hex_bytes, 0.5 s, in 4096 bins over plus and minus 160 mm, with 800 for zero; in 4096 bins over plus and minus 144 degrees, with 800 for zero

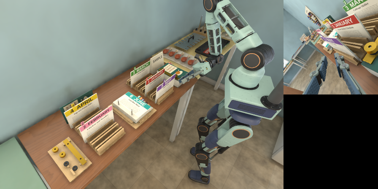R 273 639 802, -82 27 -50, -32 52 80, 24. Base. Camera 744, 2 69 72, 100 -2 0

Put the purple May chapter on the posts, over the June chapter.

B0182664A83475F70ED36800800800
